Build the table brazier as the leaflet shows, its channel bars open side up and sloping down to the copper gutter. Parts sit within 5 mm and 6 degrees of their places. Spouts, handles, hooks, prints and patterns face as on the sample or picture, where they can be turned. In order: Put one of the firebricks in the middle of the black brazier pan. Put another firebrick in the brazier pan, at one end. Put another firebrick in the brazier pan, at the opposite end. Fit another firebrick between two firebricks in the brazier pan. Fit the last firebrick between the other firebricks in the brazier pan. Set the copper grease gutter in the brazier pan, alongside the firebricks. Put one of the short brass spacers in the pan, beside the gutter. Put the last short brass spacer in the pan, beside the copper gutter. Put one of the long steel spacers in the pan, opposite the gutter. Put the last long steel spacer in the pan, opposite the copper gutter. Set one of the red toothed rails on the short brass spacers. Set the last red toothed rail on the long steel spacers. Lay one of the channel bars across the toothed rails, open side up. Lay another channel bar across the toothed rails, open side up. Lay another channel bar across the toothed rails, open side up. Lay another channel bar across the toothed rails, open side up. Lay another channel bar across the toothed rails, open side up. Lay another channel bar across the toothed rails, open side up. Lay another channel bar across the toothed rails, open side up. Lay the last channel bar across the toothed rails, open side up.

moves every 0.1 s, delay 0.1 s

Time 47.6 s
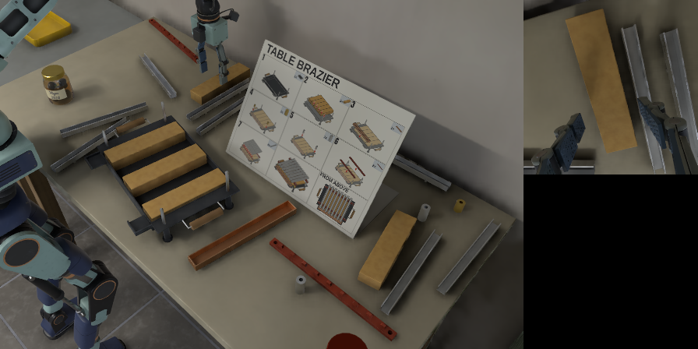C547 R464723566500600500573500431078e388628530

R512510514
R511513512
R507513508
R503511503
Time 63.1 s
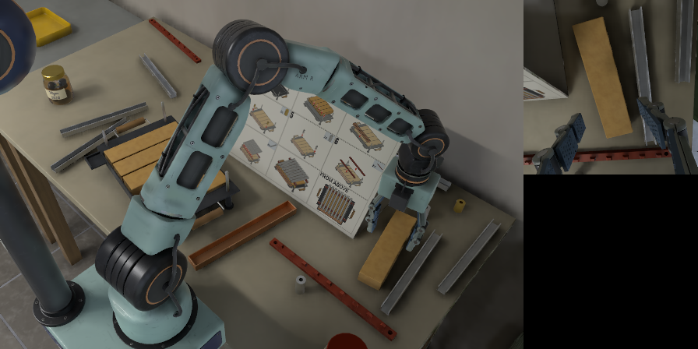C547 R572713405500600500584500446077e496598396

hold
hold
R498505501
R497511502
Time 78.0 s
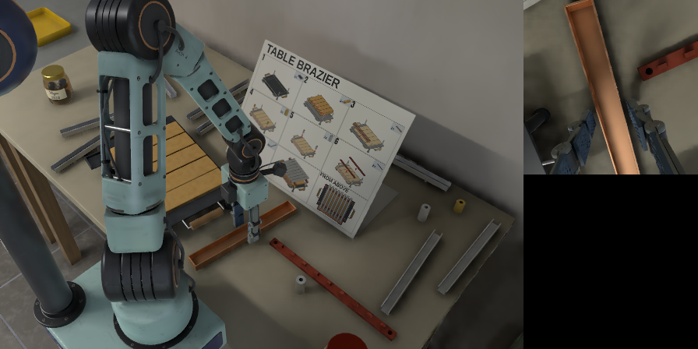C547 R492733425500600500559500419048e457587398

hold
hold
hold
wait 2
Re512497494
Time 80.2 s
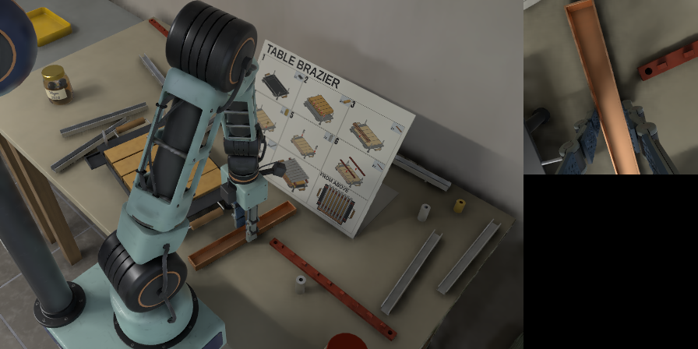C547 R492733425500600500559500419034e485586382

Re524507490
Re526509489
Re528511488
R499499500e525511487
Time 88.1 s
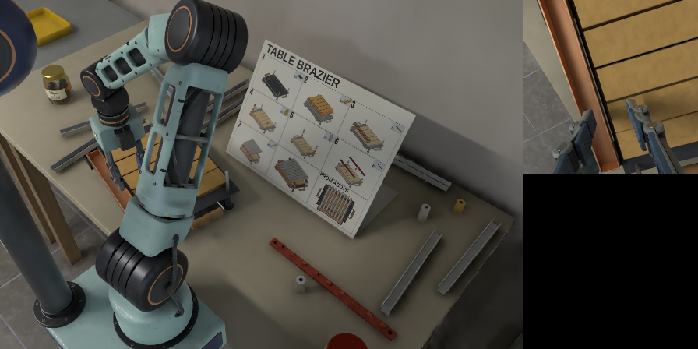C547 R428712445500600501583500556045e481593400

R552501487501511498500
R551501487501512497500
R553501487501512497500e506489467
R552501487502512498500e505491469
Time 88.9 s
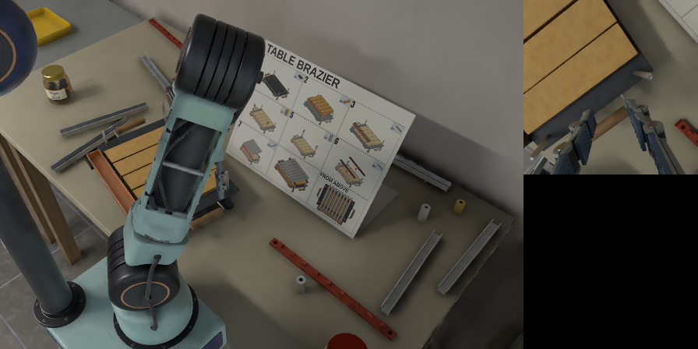C547 R471713435505600505597494525045e488584370

R553501487503513498500
R552501487503513498500
R552501488503512497500
R552501489503512498500e507502487
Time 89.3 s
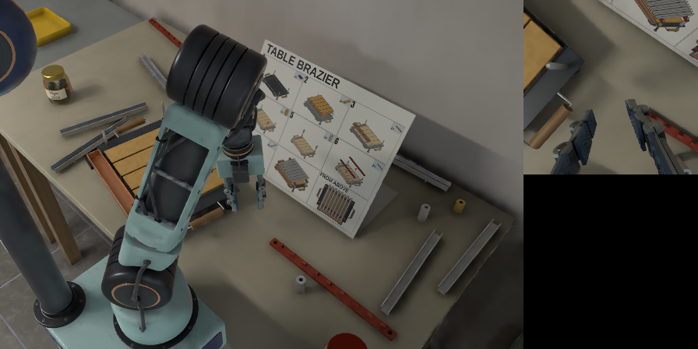C547 R497714428509599508600491503045e488583361

R551501488502513498500e511504488
R553501487503513498500
R552501489503512498500
R552501490503512498500
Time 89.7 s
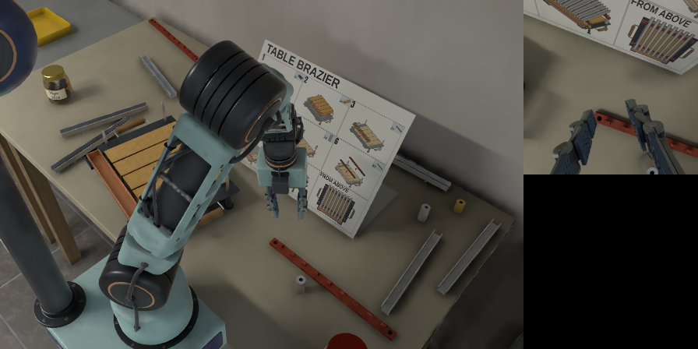C547 R519715422513599510598489484045e493584355

R553502491503512498500
R553502492504512498500
R553501493504513498500e520512492
R553501495504513498500
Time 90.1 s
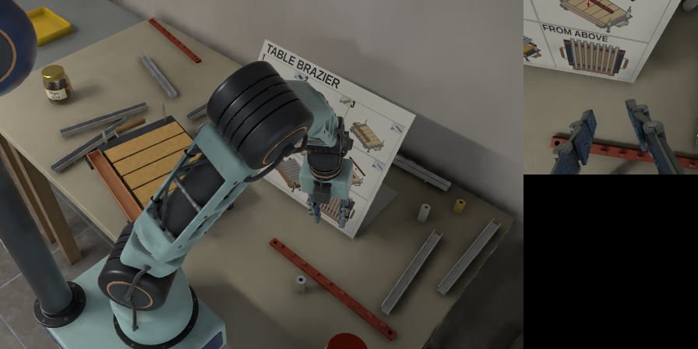C547 R543716418516598513593489466045e500588351

R553502496504512499500
R553502499504512499500
R554502501504512499500
R552502504504512498500
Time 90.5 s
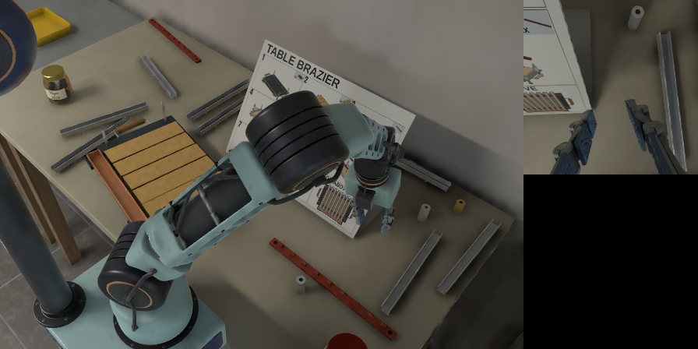C547 R566716417519597515585491448045e511595348

R553502507504512498500e524522504
R551503512504512499500
R551503517505512499500
R547503525505512499500
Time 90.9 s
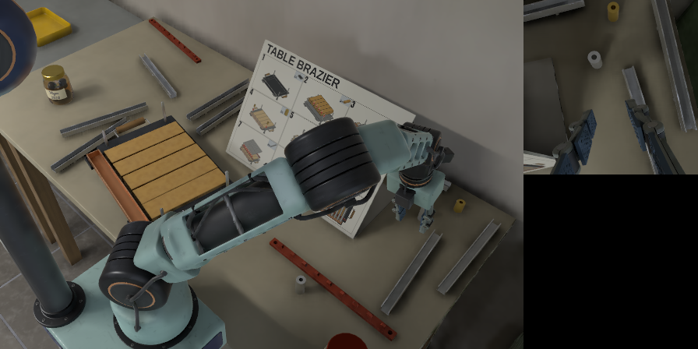C547 R589718420523596517574494433045e522606350

R544503531505512499500
R541504535504510499500
R539504536503508498500e518535530
R537507535503506498500e516538531
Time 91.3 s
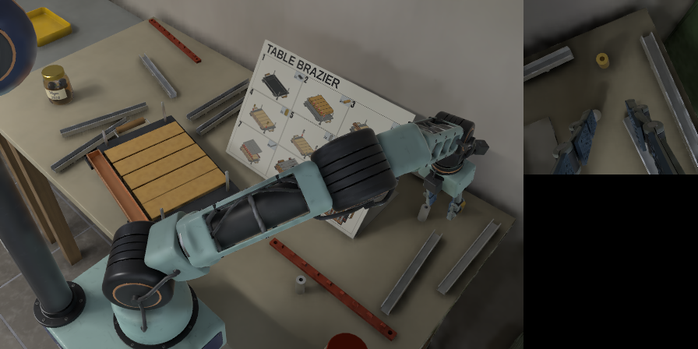C547 R608719432526595519562499422045e531619360

R533509531e513538532
R522511523501501499500
R511512513501501499500
R505507506
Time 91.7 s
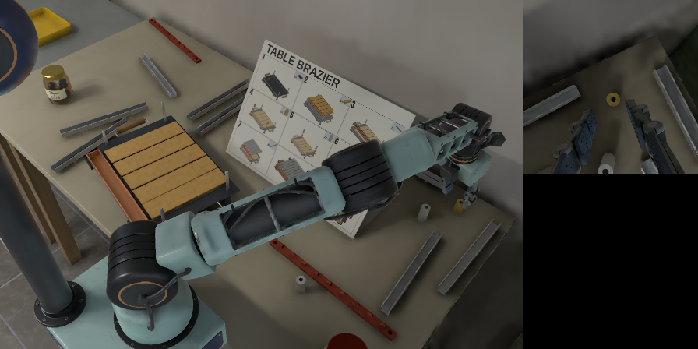C547 R620723442527594519559500419045e537635373

hold
hold
hold
R504505500
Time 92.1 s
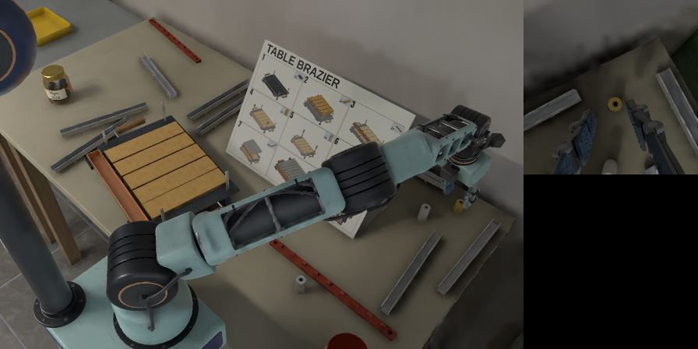C547 R621725444528594520558500419045e538637374

R508510500
R509515502
R508516503
R505515502
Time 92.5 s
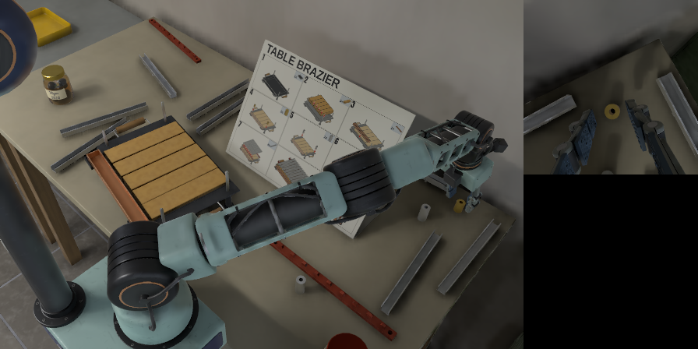C547 R624730444527594520558500419045e539642376

R504510502
R502504501
hold
R500500500
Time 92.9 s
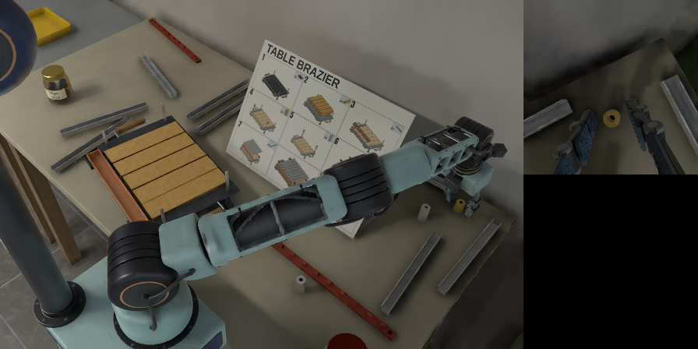C547 R626733445528594520558500419045e539647378

R500500500500500500464
hold
hold
hold
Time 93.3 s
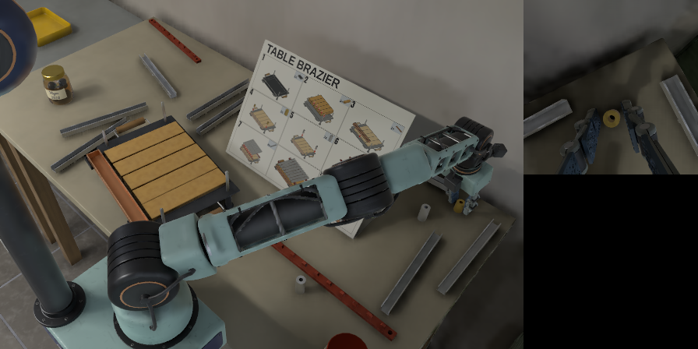C547 R626733445528594520558500419027e539646378

hold
hold
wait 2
Re502504496
Re504508492
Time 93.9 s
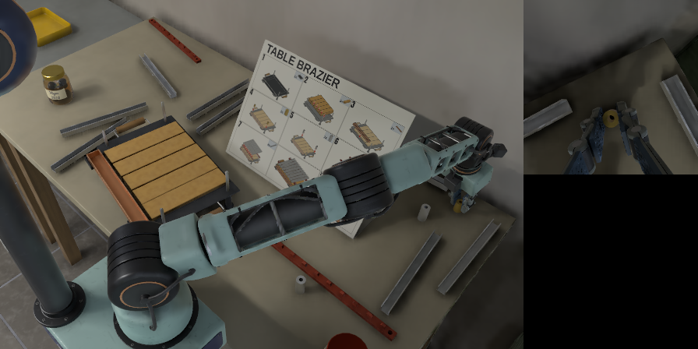C547 R626733445528594520558500419019e539646378

R500500500e505510491
Re505512491
R500500501e504513490
Re504514491
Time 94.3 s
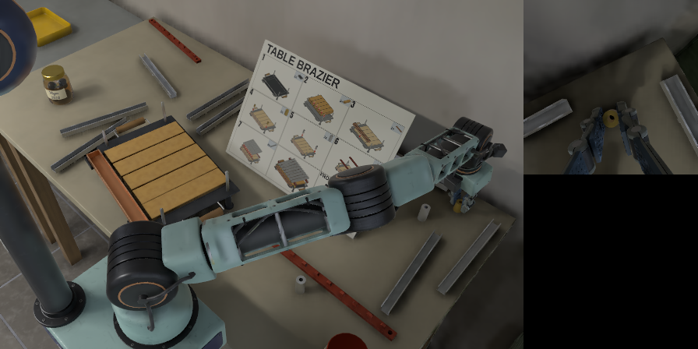C547 R626733445528594520558500419019e541651375

Re503514492
Re503515493
Re502514494
R499493500
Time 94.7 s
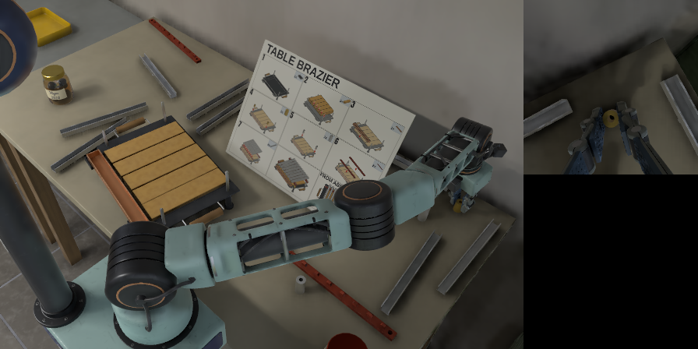C547 R626733444528594520558500419019e543657371

R498484499e500495494
R488475492e502484479
R476471484e502473463
R467471477500502501500e498467455
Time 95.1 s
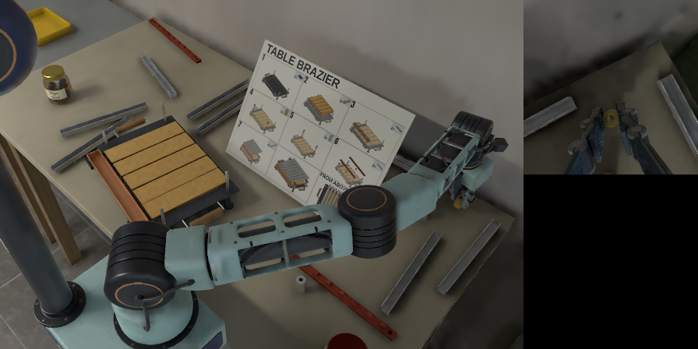C547 R624727443528594520558500419019e543655366

R460475474500504502500e494466455
R455480474499506502500e491468459
R452483476499507502500e488469465
R450486480499507502500e486470472
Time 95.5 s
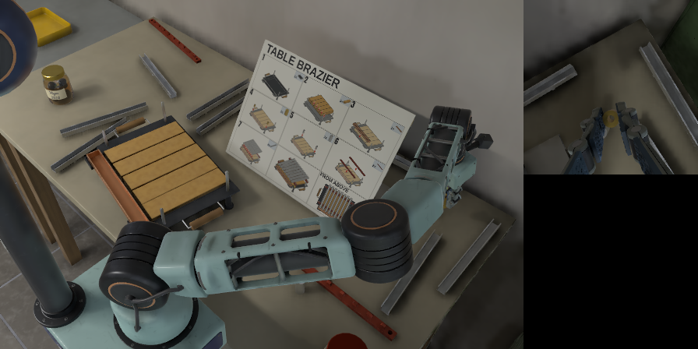C547 R607716433530594518553500415019e541640346

R448488483499508503500e485472478
R447489487499508503500e484472483
R446490490499507502500e484473488
R445491493499507502500e484474492
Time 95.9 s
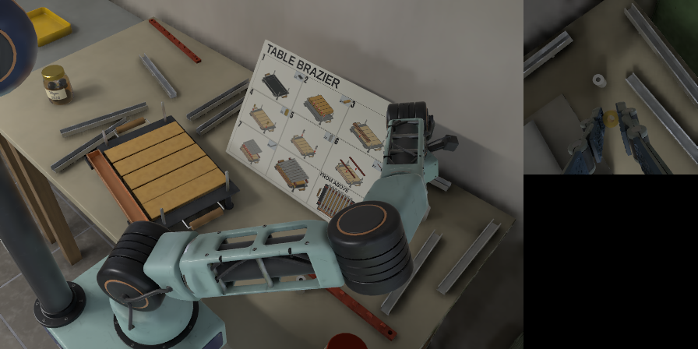C547 R588710427530594515545500411019e534627336

R444491494499508502500e484475496
R444492494499508502500e484476499
R444493495499508501500e484477502
R444494497500508501500e484477505
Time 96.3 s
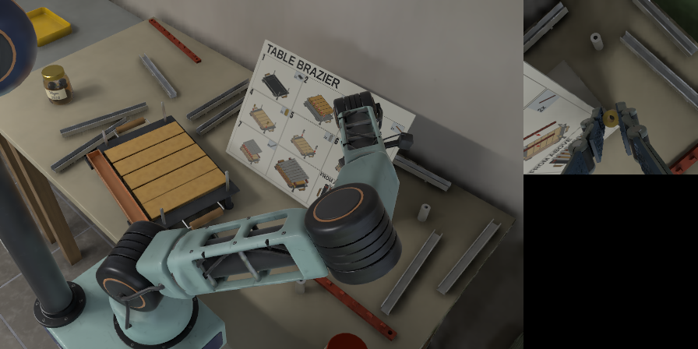C547 R564706424531594511535500406019e526616333

R444494498500508501500e484478508
R445494499499508502500e486480512
R443494499499508502500e485480514
R445494499500507501500e484480516
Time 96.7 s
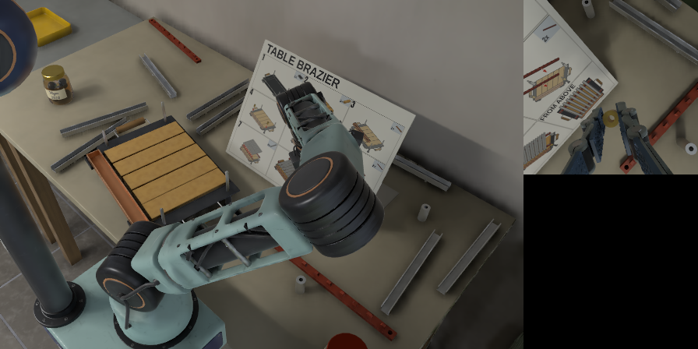C547 R537703423532595507522500402019e519606336

R445495499500507501500e484481518
R445495500500508501500e484482521
R445494500499508501500e482483524
R443494500499508501500e480483525
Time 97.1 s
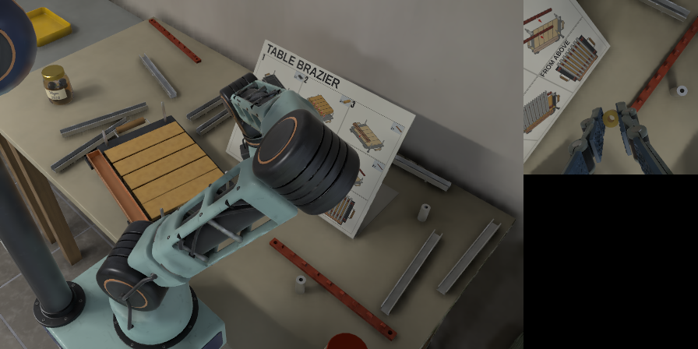C547 R513700423533594504511500401019e512597344

R443494500500508501500e478483526
R444494500500507500500e475484527
R443494499500507500500e472484527
R443494499500508501500e468485527
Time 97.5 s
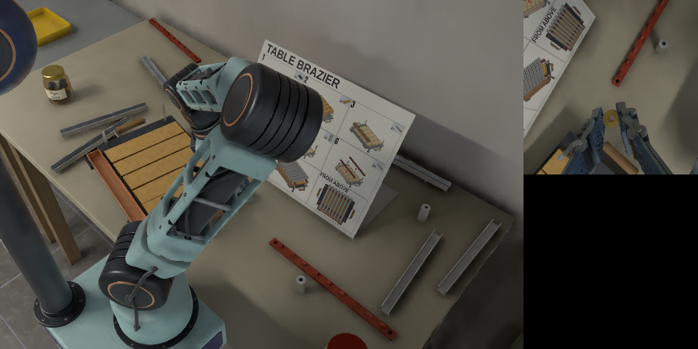C547 R489698423534594500500500400019e501589356

R445495500500508501500e465486525
R444497500500507501500e460487524
R445499501500506501500e457489522
R452503500500505501500e457491517
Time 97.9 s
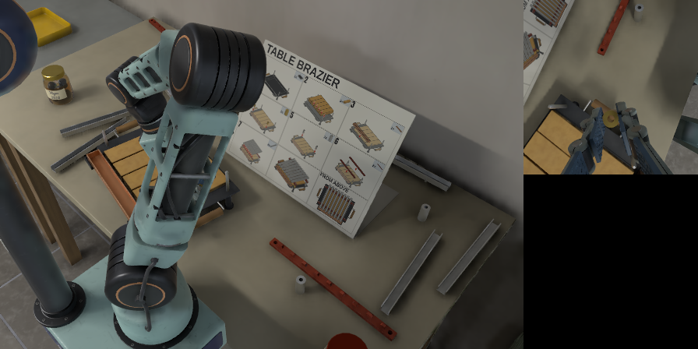C547 R465696423534594496489500401019e485582367

R463508500e460493512
R470510501500501501500e474498515
R478513502
R489515501
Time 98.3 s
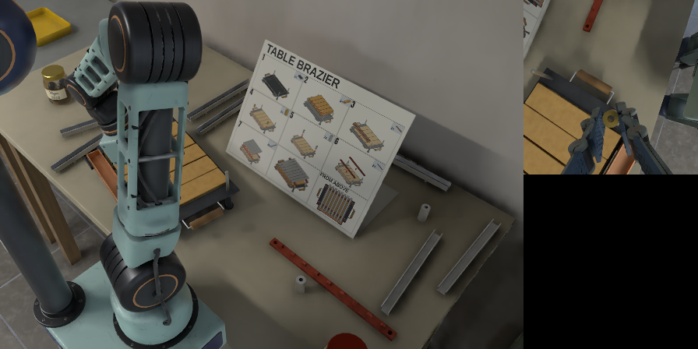C547 R448699423534594494484500401019e469579374

R496511500
hold
hold
hold
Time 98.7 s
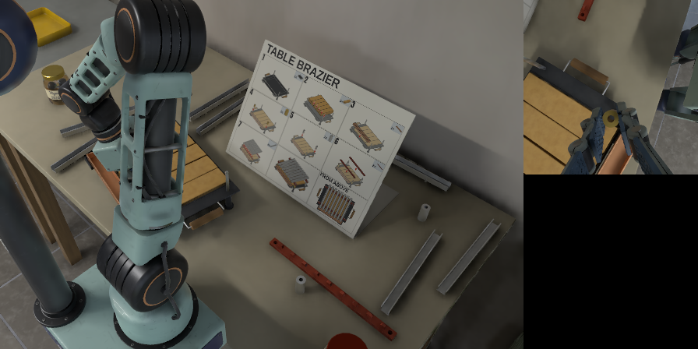C547 R445703423534594494484500401019e469581380

hold
hold
R500501500500501500500
R501503499
R501505499
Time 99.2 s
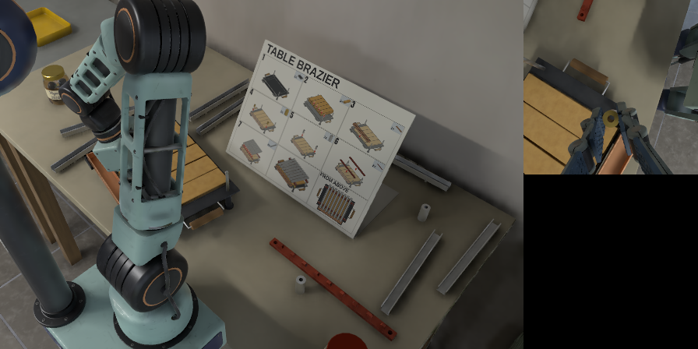C547 R445703423533594494483500401019e469581380

R501505499
R500505500
R500505500
R500505500
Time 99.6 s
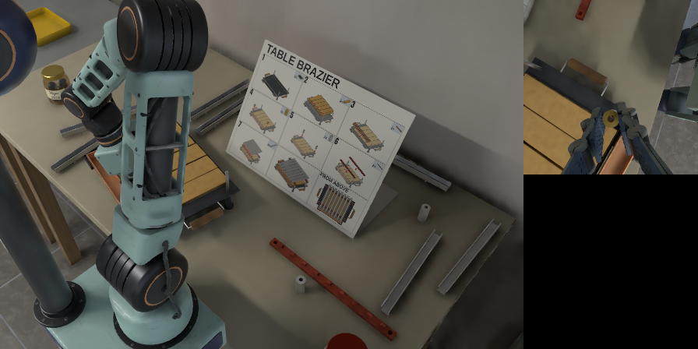C547 R445705423534594494483500401019e470582382

R500505500
hold
hold
hold
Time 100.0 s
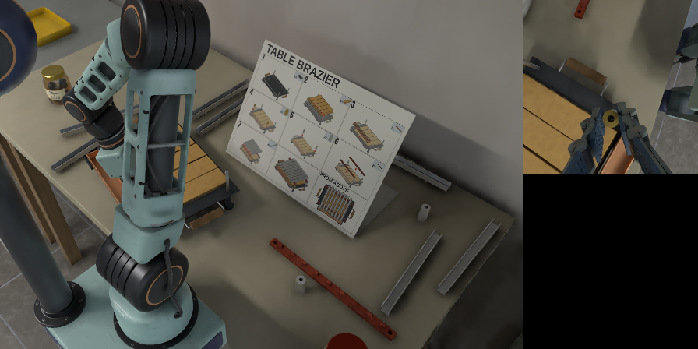C547 R445707423534594494483500401019e470582384

R499507500
R499515500e498505514
R499522500e495507518
R499522500e496508519
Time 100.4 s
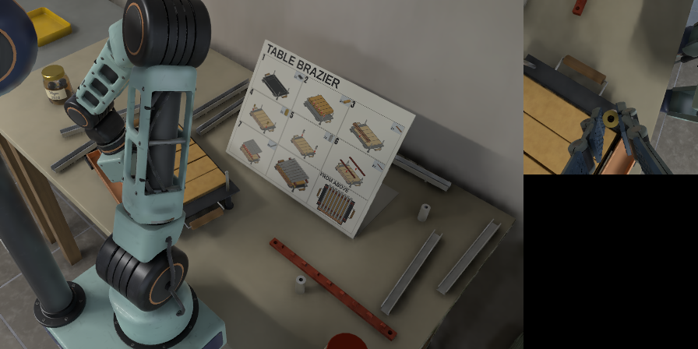C547 R445712423534594494484500401019e470584387

R499518501e497507515
R499511501e496503508
R499505500e497501502
hold
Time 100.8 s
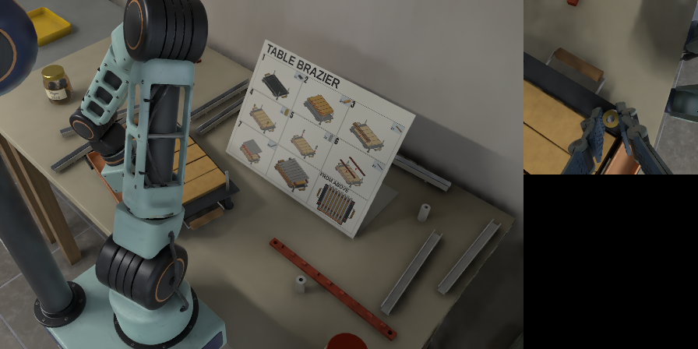C547 R445718423534594494484499401019e468586394

hold
hold
R499499501500500500512
hold
hold
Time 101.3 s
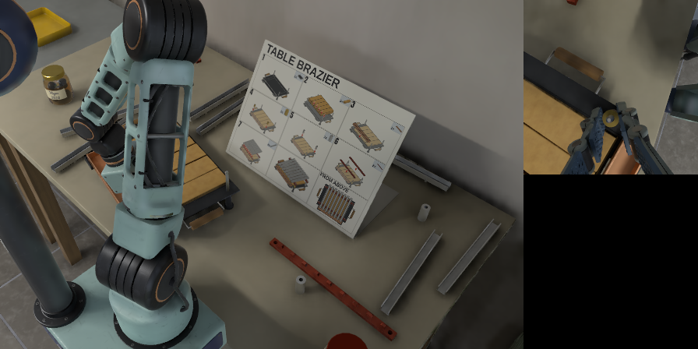C547 R445719423533594494484500401023e468586394

hold
hold
hold
R500493500e493494489
R500486500e488489479
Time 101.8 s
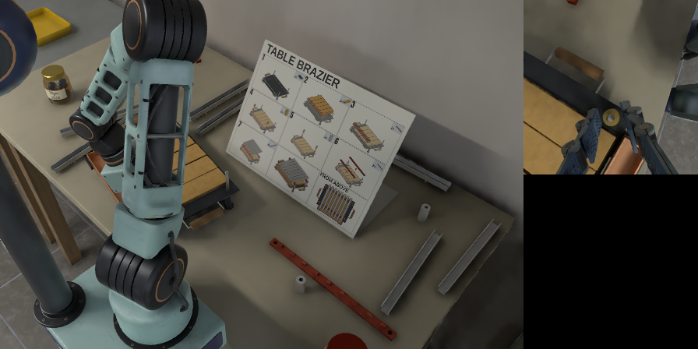C547 R445719423533594494484500401031e468586394

R500480499e489487475
R500478501e493489475
R502475507e495491477
R503474515500499500514e498495484
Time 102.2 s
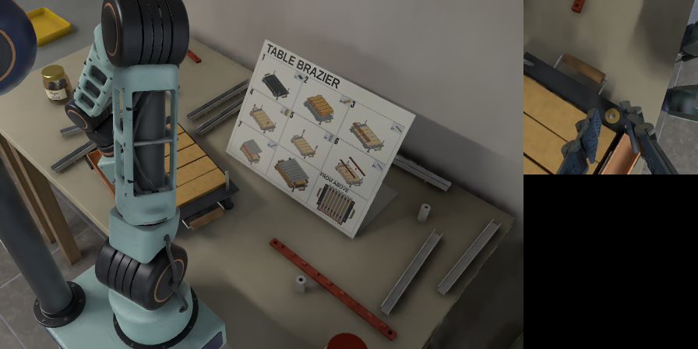C547 R445711423533594494484500401031e464581384

R506480530500498499500
R510489543500497499500
R511497550500495499500
R511501551501493498500
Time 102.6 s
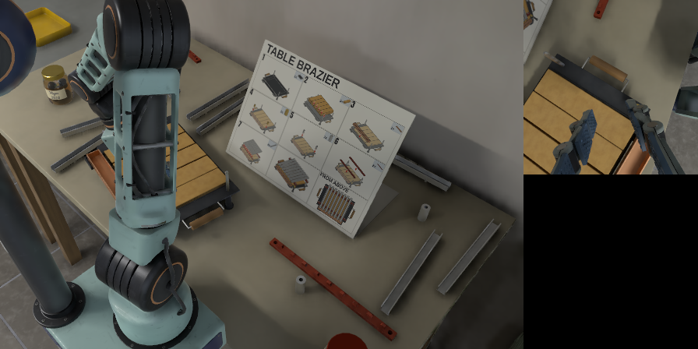C547 R448702435534594495486500401045e466582384

R511504552502492497500e513520536
R511506552502493498500
R511506551501493498500
R511506552501492498500
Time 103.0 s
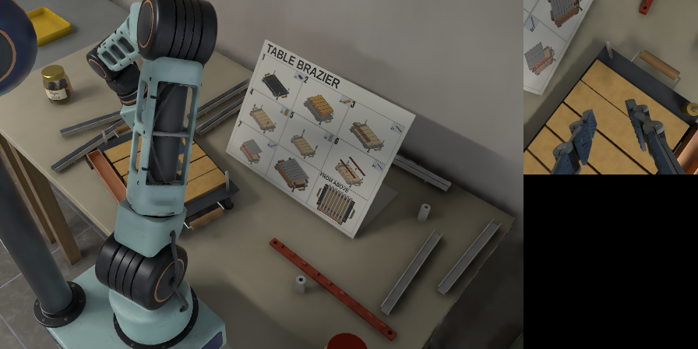C547 R452703455537593499495501400045e472590399

R511507553502492497500
R511507552502493497500e503524528
R511506552502492498500e503526528
R513507551501492498500e501526525
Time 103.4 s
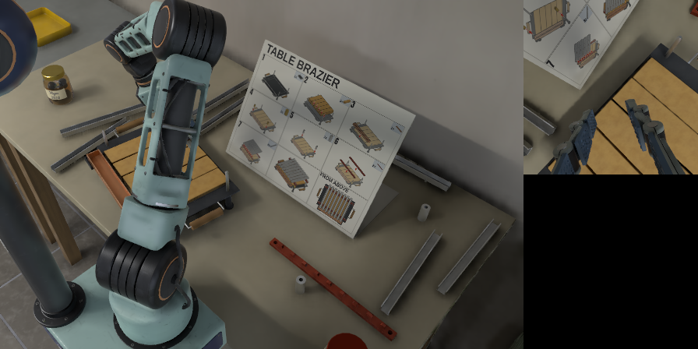C547 R458706480540592504507501400045e474601413

R514507551502492497500e498527525
R515508551502493497500
R516509550502493497500
R518510550501492497500
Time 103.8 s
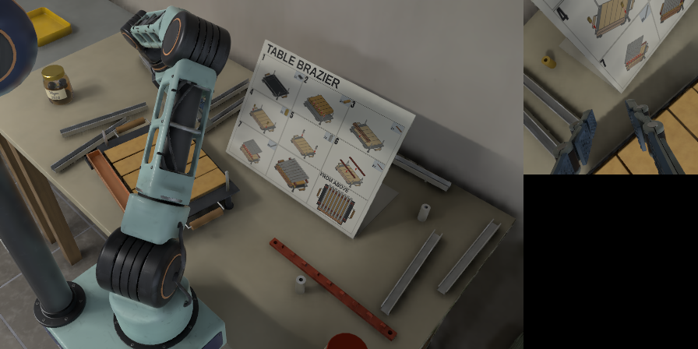C547 R465709502542590508517501401045e474613424

R522511547501492497500
R526512545502492497500e500532518
R532515539502493497500
R536517533501493497500
